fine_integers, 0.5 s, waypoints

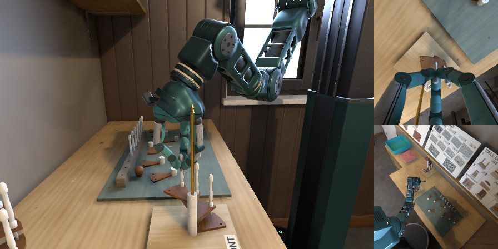R 472 378 140, -2 0 -100, -95 -30 2, 1, tips 0 -9 152, 8 4 152, -7 4 152. Base. Camera 473 779 337, -3 -96 -28, -100 3 -1
47158,37810,13999,25249,-18492,-176,122,0,-932,15162,774,447,15196,-734,424,15199,0,0,0

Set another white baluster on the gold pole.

47449,38017,13922,24721,-18104,-583,0,0,-334,14862,73,-154,14798,-28,-80,14787,0,-1,1
